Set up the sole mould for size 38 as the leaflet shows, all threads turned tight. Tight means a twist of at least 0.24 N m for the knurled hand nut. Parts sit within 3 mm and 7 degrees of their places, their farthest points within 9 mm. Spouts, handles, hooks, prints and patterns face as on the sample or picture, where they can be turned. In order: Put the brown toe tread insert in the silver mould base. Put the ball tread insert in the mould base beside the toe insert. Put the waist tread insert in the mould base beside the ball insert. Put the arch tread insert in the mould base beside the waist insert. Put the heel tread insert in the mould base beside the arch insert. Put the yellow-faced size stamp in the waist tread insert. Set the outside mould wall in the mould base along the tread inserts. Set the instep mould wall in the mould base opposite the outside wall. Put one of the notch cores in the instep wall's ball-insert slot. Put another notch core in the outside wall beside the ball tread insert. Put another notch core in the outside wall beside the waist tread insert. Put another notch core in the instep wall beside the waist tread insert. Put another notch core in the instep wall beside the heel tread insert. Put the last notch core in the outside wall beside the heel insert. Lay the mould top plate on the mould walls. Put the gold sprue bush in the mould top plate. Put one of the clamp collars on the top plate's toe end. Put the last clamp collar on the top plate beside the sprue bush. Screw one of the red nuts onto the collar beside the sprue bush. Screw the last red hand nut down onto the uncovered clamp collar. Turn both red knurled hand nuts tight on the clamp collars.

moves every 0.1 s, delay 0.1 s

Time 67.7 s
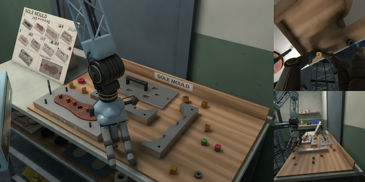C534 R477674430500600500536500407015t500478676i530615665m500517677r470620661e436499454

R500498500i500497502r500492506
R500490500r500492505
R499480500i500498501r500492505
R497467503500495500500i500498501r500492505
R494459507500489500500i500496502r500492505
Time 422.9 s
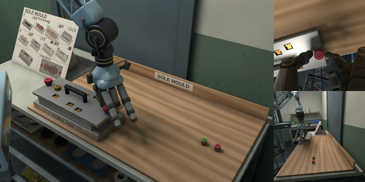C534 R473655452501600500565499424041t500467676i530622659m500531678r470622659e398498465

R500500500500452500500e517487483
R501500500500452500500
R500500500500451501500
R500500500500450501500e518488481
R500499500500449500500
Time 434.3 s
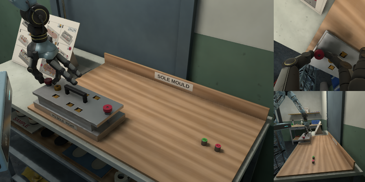C534 R406655501500600501599500488030t500472676i530625657m500525679r470624657e363490452

R501500500500492500500t500521491i500493506m500467484r500493506
R500500500500486500500t500524490i500493506m500464482r500492506
R500499500500479500500i500492506m500465483r500492506
R500499500500472500500i500492506r500492506
R500499500500470500500i500492506r500492505
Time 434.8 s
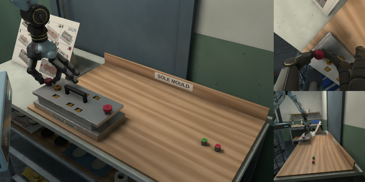C534 R406656501500600500599500512026t500473676i530615665m500523678r470615665e366489452

R500499500500479500500i500492505r500492505
R500499500500491500500i500493504r500492505
Ri500495503r500492505
Ri500494503r500492505
hold
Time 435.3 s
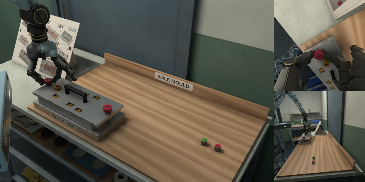C534 R406656501501600500593499536026t500473676i530605672m500523678r470602673e370487451

hold
Ri500495502r500499500
Rt500522491i500495502
R500498500i500495502r500499500
Rr500497501
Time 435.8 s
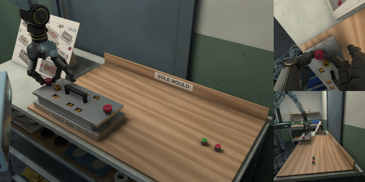C534 R406656501500600500593499536022t500475675i530597675m500520677r470598675e370487451

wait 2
R500499500500488500500
R500499500500475500500e511496499
R500499500500459501500
R500499500500448501500
R500499500500443500500e526495495
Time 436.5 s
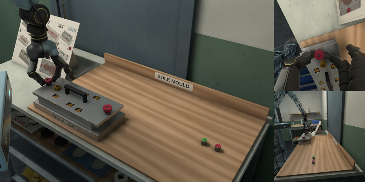C534 R406655501500600500578499563025t500474675i530595676m500522678r470595676e375486451

R499499500500442500500
R499499500500442500500
R500499500500442501500e526497497
R499499500500443501500
R499499500499443500500
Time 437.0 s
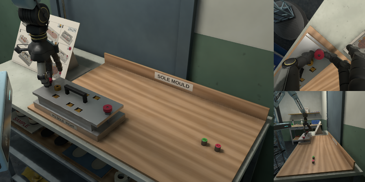C534 R406655501500600501486499599026t500473676i530595676m500523678r470595676e388484449

R499499499500443500500
R499499499500443500500
R500499499500443501500
R499499499499443500500
R500499499500443500500e523501497
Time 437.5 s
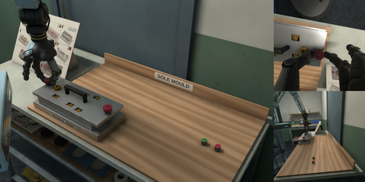C534 R405655501500600501408500540026t500473676i530595676m500522678r470595676e401483447

R500499499500443500500
R500499499500443500500
R500499499500443500500
R500499499500443500500
R500499499500446500500e524505496
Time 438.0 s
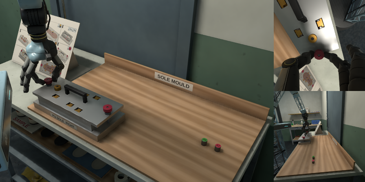C534 R405655501500600500418500442026t500473676i530595676m500522678r470595676e414484446

R500499499500465500500
hold
hold
hold
Rt500513496m500481494
